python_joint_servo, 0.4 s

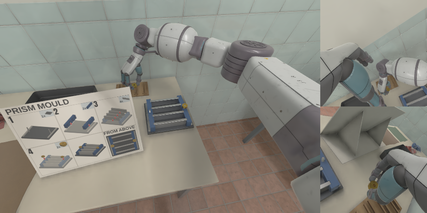R joints 107 22 -86 66 119 -79 -79, 785 17 120, 0 0 -100, -48 88 0, 19, tips 21 36 153, 31 77 155, 6 74 154. L joints 130 16 -59 96 69 -115 69, 665 -72 588, 0 0 -100, -100 0 0, 119, tips 22 14 152, 30 -130 154, 6 -130 154. Torso joints 460. Base. Head -11 49. Camera 203 -15 576, 65 -13 -75, -20 -98 0
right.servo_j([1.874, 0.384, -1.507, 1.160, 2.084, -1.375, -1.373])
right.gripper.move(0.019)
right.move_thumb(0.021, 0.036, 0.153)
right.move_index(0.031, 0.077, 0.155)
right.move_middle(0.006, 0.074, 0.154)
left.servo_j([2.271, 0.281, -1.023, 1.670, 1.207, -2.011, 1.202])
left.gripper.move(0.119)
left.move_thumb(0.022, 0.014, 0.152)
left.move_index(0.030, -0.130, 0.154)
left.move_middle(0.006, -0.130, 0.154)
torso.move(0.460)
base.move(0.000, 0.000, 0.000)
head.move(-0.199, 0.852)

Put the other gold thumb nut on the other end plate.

right.servo_j([1.885, 0.372, -1.527, 1.172, 2.111, -1.522, -1.574])
right.gripper.move(0.004)
right.move_thumb(0.025, 0.062, 0.145)
right.move_index(0.030, 0.058, 0.148)
right.move_middle(0.007, 0.067, 0.151)
left.servo_j([2.275, 0.281, -1.022, 1.668, 1.208, -2.013, 1.201])
torso.move(0.459)
head.move(-0.198, 0.853)
